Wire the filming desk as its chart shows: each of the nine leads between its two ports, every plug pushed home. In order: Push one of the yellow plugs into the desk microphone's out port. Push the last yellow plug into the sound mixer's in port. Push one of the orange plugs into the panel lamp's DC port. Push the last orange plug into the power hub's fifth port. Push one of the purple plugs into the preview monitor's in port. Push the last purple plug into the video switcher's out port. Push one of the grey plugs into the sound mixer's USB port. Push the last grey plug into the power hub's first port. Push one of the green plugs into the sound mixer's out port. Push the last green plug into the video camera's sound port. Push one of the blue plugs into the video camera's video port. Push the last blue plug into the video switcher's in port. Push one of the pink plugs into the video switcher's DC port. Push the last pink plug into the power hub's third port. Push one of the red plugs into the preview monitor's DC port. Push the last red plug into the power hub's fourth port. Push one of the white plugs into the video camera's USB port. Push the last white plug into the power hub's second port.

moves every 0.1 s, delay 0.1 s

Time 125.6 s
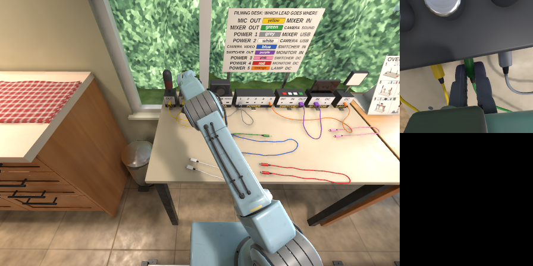C549 R485656440500595533600500500010e502584348 E500549

R500499508
R500499509
R500499508
hold
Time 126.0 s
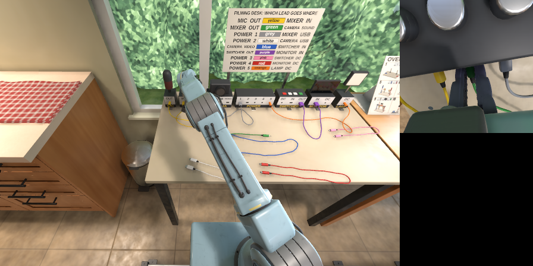C549 R485656442500595532600500500010e503587349 E500549

hold
R500500504
R500500502502499500510
R500499501
